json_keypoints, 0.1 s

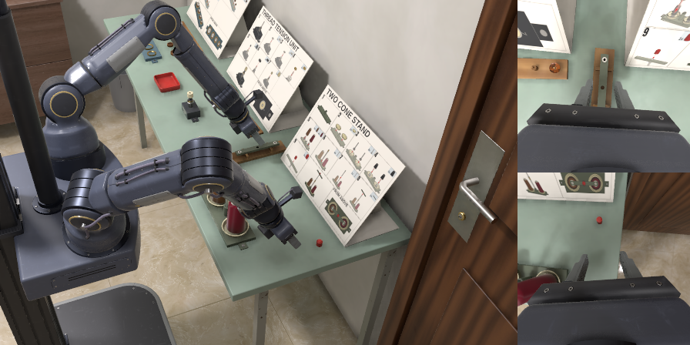R 534 -259 123, 49 9 -87, 18 -98 -1, 59. L 643 210 74, 52 0 -86, 1 -100 1, 40. Base. Camera 15 -1174 1302, 31 67 -67, 92 -39 4
{"right": {"points": [474.7, -269.8, 227.3, 526.6, -219.9, 123.6, 540.6, -297.2, 123.1]}, "left": {"points": [580.7, 209.8, 176.5, 643.1, 180.0, 74.0, 642.4, 239.7, 73.6]}, "base": [0.0, 0.0, 0.000]}

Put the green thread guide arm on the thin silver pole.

{"right": {"points": [474.8, -269.8, 227.1, 526.7, -220.0, 123.4, 540.7, -297.3, 123.0]}, "left": {"points": [579.7, 210.0, 172.0, 642.1, 180.2, 69.5, 641.4, 239.9, 69.1]}, "base": [0.1, -0.2, 0.000]}
